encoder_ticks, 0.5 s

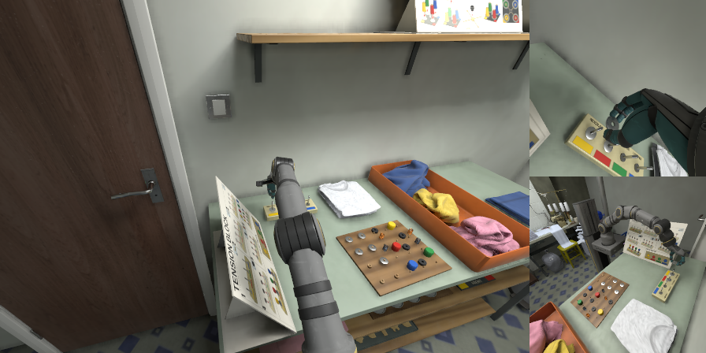R joints -1 53 -21 51 25 42 -13, 697 -80 926, 0 0 -100, 99 -13 0, 21, tips 12 22 104, 20 55 105, 5 56 105. Torso joints 490. Base. Camera 26 138 1482, 80 -22 -56, -27 -96 0
2036,2653,1805,2626,2335,2525,1905,21,12,22,104,20,55,105,5,56,105,490,0,0,2048

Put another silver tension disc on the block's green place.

2036,2653,1805,2626,2335,2525,1906,6,14,31,101,20,51,104,5,51,103,490,2,-95,2048
